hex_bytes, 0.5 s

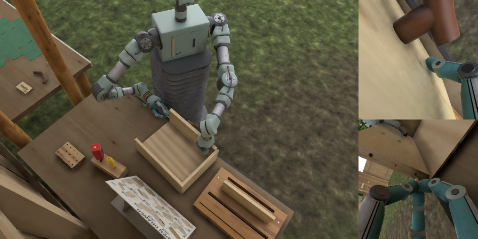R -57 1338 846, 69 17 -70, -12 99 11, 1, tips 0 -8 145, 8 4 146, -8 5 146. L 166 1320 612, 1 100 0, 71 -1 71, 11, tips 0 19 145, 5 -9 140, -4 -9 140. Base. Camera 2141, 2 86 52, 100 -2 0

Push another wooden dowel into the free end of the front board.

80C7E587E800800800FFF800800800800800800800800800800800800800800800B2C800800800800800800800800800800800800
